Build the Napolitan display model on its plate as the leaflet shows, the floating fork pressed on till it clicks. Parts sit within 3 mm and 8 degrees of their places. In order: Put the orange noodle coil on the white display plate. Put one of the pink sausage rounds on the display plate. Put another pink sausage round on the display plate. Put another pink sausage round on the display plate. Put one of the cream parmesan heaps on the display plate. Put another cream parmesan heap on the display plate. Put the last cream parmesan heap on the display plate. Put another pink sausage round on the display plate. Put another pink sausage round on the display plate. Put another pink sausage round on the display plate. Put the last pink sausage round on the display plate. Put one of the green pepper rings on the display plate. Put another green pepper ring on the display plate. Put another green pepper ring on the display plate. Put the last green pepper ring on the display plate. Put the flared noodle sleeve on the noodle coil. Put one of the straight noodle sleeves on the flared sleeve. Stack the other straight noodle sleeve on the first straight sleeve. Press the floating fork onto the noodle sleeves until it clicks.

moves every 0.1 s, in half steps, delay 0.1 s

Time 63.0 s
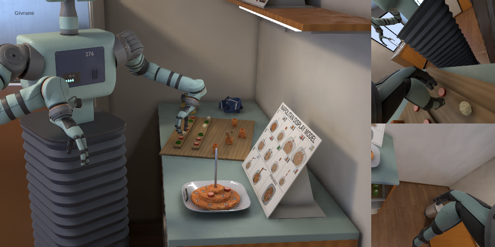C519 R421624549500600500564500423081t513490603i518589604m503590605e337602550 L493671740500600500557500582030t512482605i518439605m503439606e443602767

L493520490
L494522492t500499500i500499500
L496518496i500501500
L499510499
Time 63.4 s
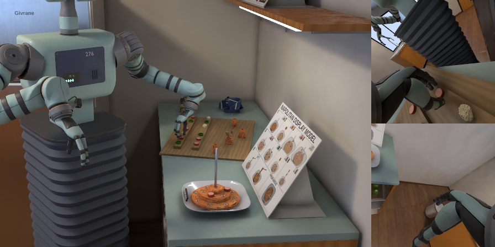C519 R421624549500600500564500423081t513490603i518589604m503590605e337602550 L492676739500600500557501582029t512482605i518440605m503440605e442606765

hold
hold
L499498499
Lt500495500i500504500m500504500
hold
